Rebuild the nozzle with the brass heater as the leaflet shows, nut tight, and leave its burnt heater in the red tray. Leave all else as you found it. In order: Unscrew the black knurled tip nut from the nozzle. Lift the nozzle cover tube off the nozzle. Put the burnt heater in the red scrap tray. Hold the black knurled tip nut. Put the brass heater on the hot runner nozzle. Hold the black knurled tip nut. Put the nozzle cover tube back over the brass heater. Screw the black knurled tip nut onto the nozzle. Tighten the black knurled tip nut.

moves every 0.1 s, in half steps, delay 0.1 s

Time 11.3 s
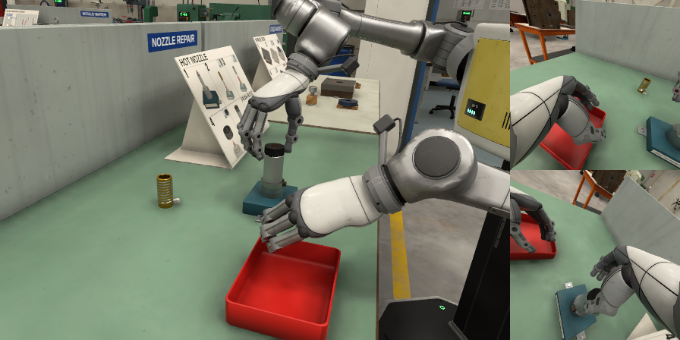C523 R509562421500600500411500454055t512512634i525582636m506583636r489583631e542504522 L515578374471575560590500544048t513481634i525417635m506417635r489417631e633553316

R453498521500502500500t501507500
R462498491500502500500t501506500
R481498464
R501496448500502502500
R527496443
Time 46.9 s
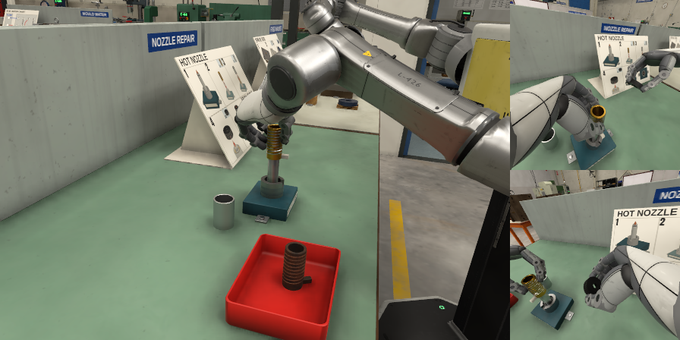C523 R515554465487576436402500520032t515526634i525574636m507575635r489568631e562495575 L511558423533577555586500449024t515471634i526432635m506430636r489437631e590542338

L502508500t500471490
Rt503523493m500492497 L502508502t500471490
L502508502t500471490
L504508500t500471490
Rt503523493 L504508500t500471489
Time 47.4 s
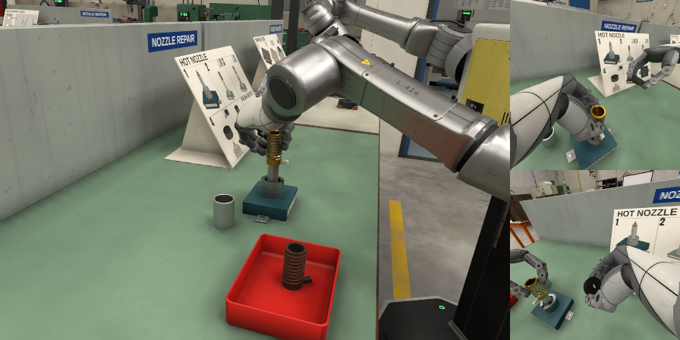C523 R515553465487576436402500520032t515526634i525574636m507574635r489568631e562495575 L511561423533577555586500449024t515471634i526432635m507430636r489437631e590544338

Rt503523493 L502508500t500471490
Rt503523493 L502508500t500471490
Rt503523493 L502508500t500471490
Rt503523493 L502508500t500471490
Rt503523493 L502510500t500471490
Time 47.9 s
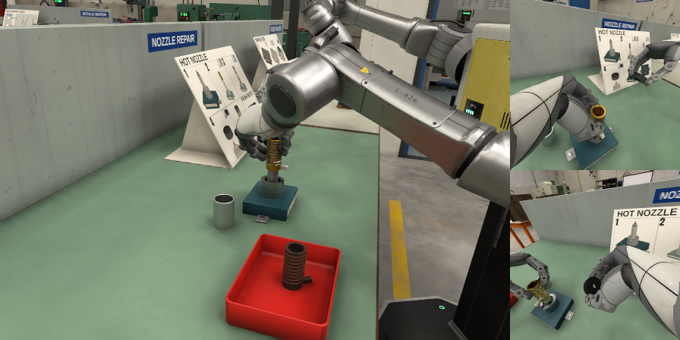C523 R515553465487576436402500520032t515526634i525574636m507574635r489568631e562495575 L511564423533577555586500448024t515471634i526432635m507430636r489437631e590545338

Rt503523493 L502510500t500471490
Rt503523493 L502508500t500471490
Rt503523493 L502508500t500471490
Rt503523493 L502508500t500471490
Rt503523493 L502510500t500471490
